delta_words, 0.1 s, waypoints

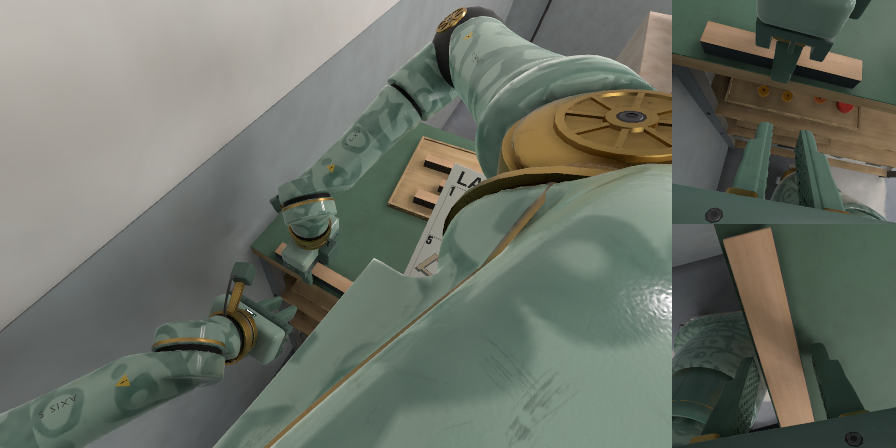R -42 586 310, 0 100 0, 53 0 85, 43. L -91 544 212, 35 75 56, 85 -1 -53, 20. Base. Head -52 54. Camera 604, 0 81 58, 100 0 0

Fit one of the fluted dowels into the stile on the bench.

R up 8 tipleft 1 L right 1 B500500500 E503499
